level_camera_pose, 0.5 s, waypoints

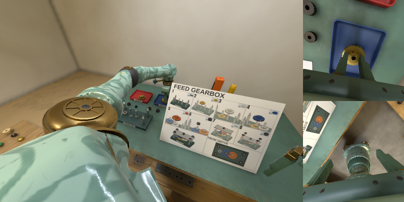R 295 275 41, 0 100 0, 47 0 -88, 110. L 104 484 630, 0 100 1, 38 -1 92, 27. Base. Head 62 39. Camera 524, 0 63 78, 100 0 0
R574569260500600500547500412110 L526621408500600501538499592027 B500500500 E500500

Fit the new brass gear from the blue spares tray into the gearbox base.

L510609397500600501538499592000
